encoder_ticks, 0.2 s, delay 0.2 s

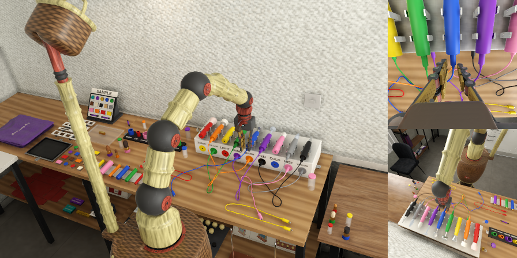R joints 7 28 28 74 0 48 -9, 692 -83 146, 2 0 -100, 2 -100 0, 22. Torso joints 246. Base. Camera -702 -671 1319, 70 44 -57, 46 -88 -11
2132,2363,2372,2893,2053,2595,1948,22,246,0,0,2048

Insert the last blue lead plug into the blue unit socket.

2076,2238,2415,3025,2054,2550,2181,22,246,0,0,2048
